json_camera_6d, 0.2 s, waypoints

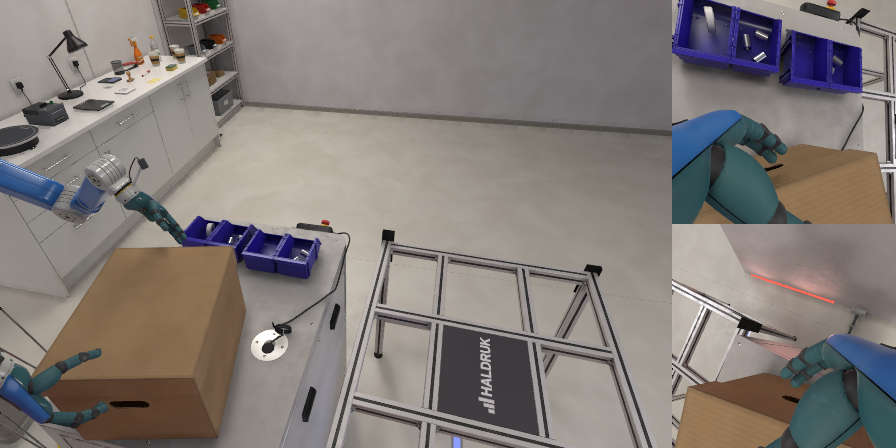R -433 285 717, 68 -8 73, 8 100 4, 85, tips 15 -4 124, 21 96 125, 4 97 125. L -434 22 1060, 68 68 -27, -7 -30 -95, 85, tips 15 3 125, 21 -97 126, 4 -97 125. Base. Camera 1900, -2 -79 -61
{"right": {"position": [-0.433, 0.285, 0.717], "rotation": [0.732, -0.028, -0.680, 0.076, 0.996, 0.040], "gripper": 0.085, "thumb": [0.015, -0.004, 0.124], "index": [0.021, 0.096, 0.125], "middle": [0.004, 0.097, 0.125]}, "left": {"position": [-0.434, 0.022, 1.060], "rotation": [0.730, -0.666, 0.152, -0.074, -0.298, -0.952], "gripper": 0.085, "thumb": [0.015, 0.003, 0.125], "index": [0.021, -0.097, 0.126], "middle": [0.004, -0.097, 0.125]}, "base": [0.000, 0.000, 0.000]}

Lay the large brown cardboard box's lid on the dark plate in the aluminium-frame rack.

{"right": {"position": [-0.432, 0.311, 0.768], "rotation": [0.729, -0.035, -0.683, 0.087, 0.995, 0.041], "gripper": 0.085, "thumb": [0.015, -0.004, 0.124], "index": [0.021, 0.096, 0.125], "middle": [0.004, 0.097, 0.125]}, "left": {"position": [-0.435, 0.070, 1.084], "rotation": [0.728, -0.670, 0.143, -0.084, -0.294, -0.952], "gripper": 0.085, "thumb": [0.015, 0.003, 0.125], "index": [0.021, -0.096, 0.125], "middle": [0.004, -0.097, 0.125]}, "base": [0.000, 0.000, 0.000]}
